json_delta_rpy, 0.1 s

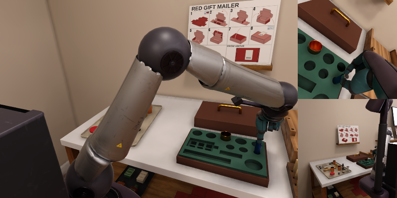R 474 -397 104, 0 1 -100, 100 -2 0, 3, tips 16 34 124, 16 59 125, 7 45 63, -10 43 56, -22 42 51. Base. Camera -203 -313 521, 82 42 -39, 42 -90 -7

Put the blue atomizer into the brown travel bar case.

{"arm": {"position": {"x": 0.1, "y": 0.0, "z": -5.3}, "grip": 0.00}}
